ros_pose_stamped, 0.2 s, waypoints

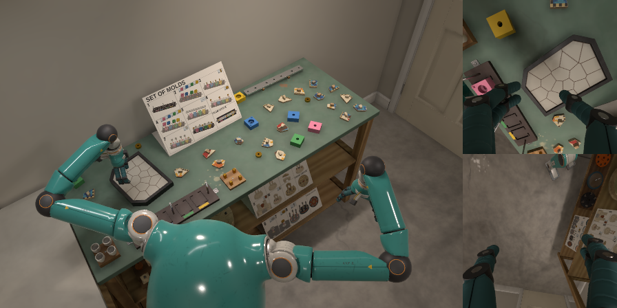R 335 -485 160, 0 0 -100, 50 86 0, 126, tips 0 -75 146, 12 74 147, -12 74 147. L 357 426 164, 0 0 -100, 95 31 0, 61, tips 0 40 146, 12 -38 146, -12 -38 146. Base. Camera -451 -260 1354, 62 18 -76, 19 -98 -7
right_pose: {position: {x: 0.3352, y: -0.4851, z: 0.1597}, orientation: {x: -0.260, y: -0.966, z: 0.001, w: 0.002}}
right_gripper: {position: 0.1261}
right_thumb: {thumb_x: 0.0000, thumb_y: -0.0749, thumb_z: 0.1456}
right_index: {index_x: 0.0115, index_y: 0.0737, index_z: 0.1467}
right_middle: {middle_x: -0.0115, middle_y: 0.0737, middle_z: 0.1467}
left_pose: {position: {x: 0.3568, y: 0.4256, z: 0.1640}, orientation: {x: -0.588, y: -0.809, z: 0.000, w: 0.002}}
left_gripper: {position: 0.0607}
left_thumb: {thumb_x: 0.0000, thumb_y: 0.0398, thumb_z: 0.1456}
left_index: {index_x: 0.0115, index_y: -0.0380, index_z: 0.1465}
left_middle: {middle_x: -0.0115, middle_y: -0.0380, middle_z: 0.1463}
base: {forward: 0.0000, left: 0.0000, turn_left: 0.000}

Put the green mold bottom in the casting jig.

right_pose: {position: {x: 0.3352, y: -0.4849, z: 0.1601}, orientation: {x: -0.260, y: -0.966, z: 0.001, w: 0.001}}
right_index: {index_x: 0.0115, index_y: 0.0736, index_z: 0.1468}
right_middle: {middle_x: -0.0115, middle_y: 0.0736, middle_z: 0.1468}
left_pose: {position: {x: 0.3622, y: 0.4755, z: 0.1480}, orientation: {x: -0.537, y: -0.843, z: -0.002, w: -0.002}}
left_thumb: {thumb_x: 0.0000, thumb_y: 0.0401, thumb_z: 0.1453}
left_index: {index_x: 0.0115, index_y: -0.0381, index_z: 0.1465}
